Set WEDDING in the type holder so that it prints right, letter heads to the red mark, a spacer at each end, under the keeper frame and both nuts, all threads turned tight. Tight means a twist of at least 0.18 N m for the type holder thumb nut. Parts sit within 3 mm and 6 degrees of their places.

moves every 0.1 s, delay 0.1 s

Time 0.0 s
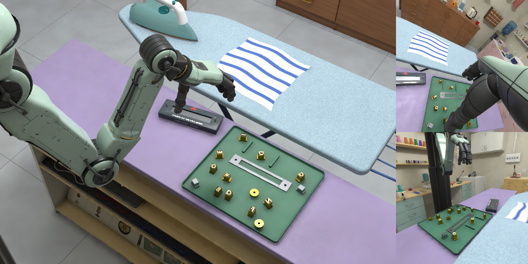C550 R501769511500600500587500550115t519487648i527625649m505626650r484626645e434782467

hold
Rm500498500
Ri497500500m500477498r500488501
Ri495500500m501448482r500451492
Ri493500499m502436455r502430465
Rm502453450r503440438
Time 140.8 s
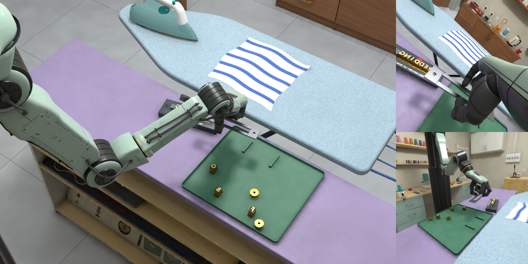C550 R516822539500600499546500589018t523530629i524581631m508553576r486551568e433782468

R465506535500496501500
R469509532500497500500
R471511530501497500500
R472513528501497500500
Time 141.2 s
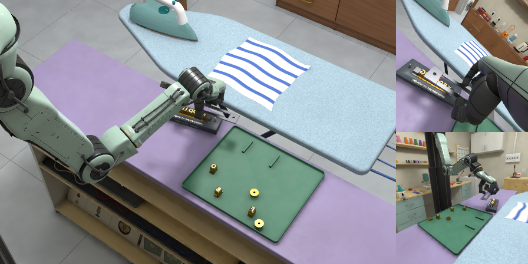C550 R502825555501600499542501591018t523530629i524581631m508553576r486551568e428783471

R473515526501497500500
R479516520
R487517513500499500500
R494518506
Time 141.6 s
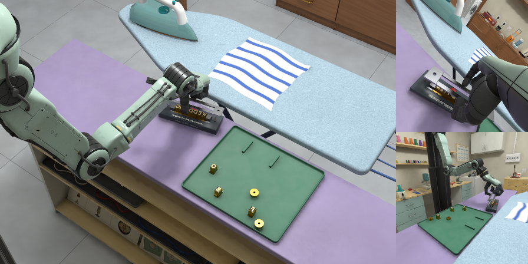C550 R491832565501600499539501592018t523530629i524581631m508553576r486551568e425783473

R499517501
R500510499
hold
hold
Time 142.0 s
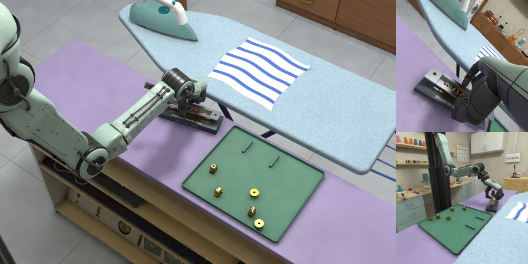C550 R491838566500600499538501592018t523530629i524581631m508553576r486551568e425783473

hold
R500501500502500499500
R500503501503501498500
R500503500502501498500
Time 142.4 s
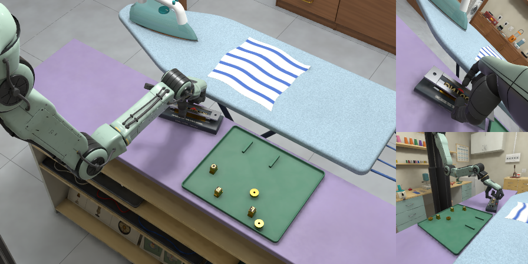C550 R491839566501600501539499592018t523530629i524581631m508553576r486551568e424783472

R500502500
R500502500
R500503500
R500502500
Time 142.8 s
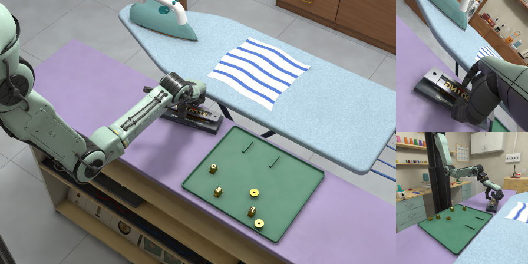C550 R491840566503600502539497592018t523530629i524581631m508553576r486551568e424783472

R500503500
R500504500
R500505500
R500507500
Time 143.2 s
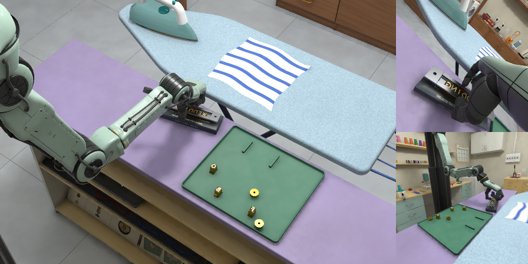C550 R491840566503600502539497592018t523530629i524581631m508553576r486551568e424783472

R500508500
hold
hold
R500502500500500500500
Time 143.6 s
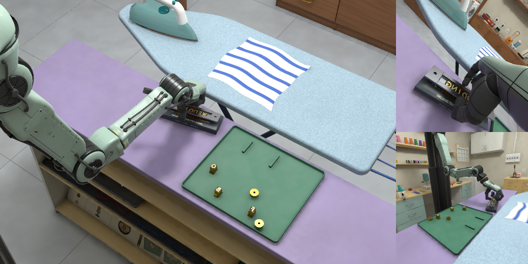C550 R491841566503600502539497592017t522531628i524581631m508553576r486551568e424783472

R500497500t501508499m500501499r500501499
R500497500501501500500
hold
R500500500500500500500
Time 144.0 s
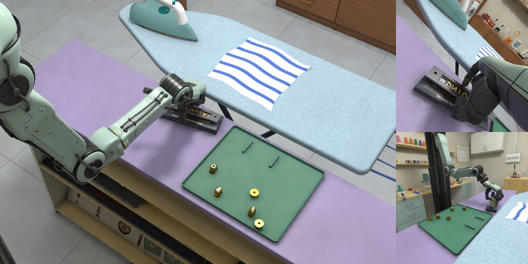C550 R491840566503600503540496592018t523531628i523581631m508554576r486552567e423784471

R500502500
R500502500
R500503500
R500505500
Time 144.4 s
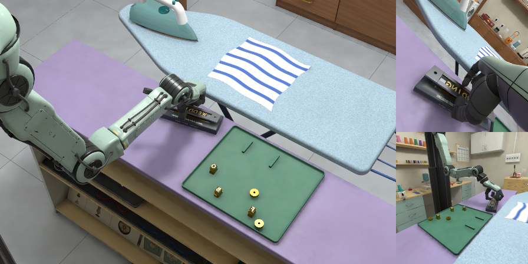C550 R491841566503600503539496592018t523531628i523581631m508554576r486552567e424784471

R500506500
R500506500
R500506500
Rt500507500i501489495
